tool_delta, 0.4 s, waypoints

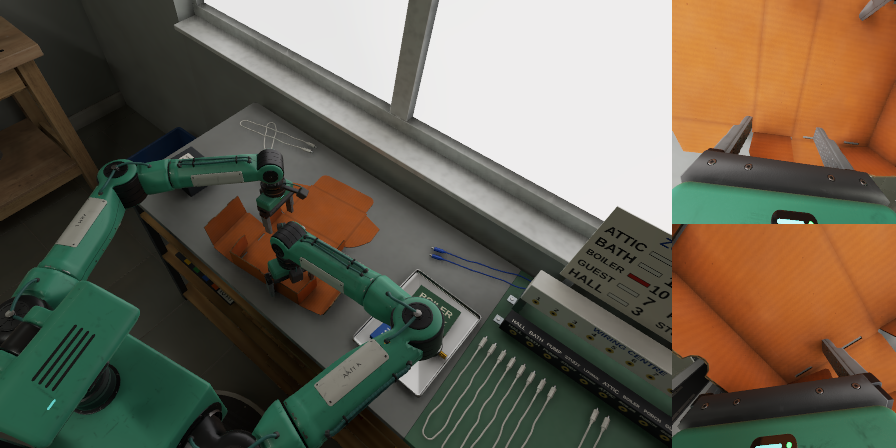R -86 1071 581, -2 100 -2, 88 3 47, 108. L -132 1037 779, 6 100 -8, -56 -3 -83, 90. Base. Camera 1888, 3 80 59, 100 -4 0

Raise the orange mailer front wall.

R500502516507499500502 L459490501499490500500 B500500500
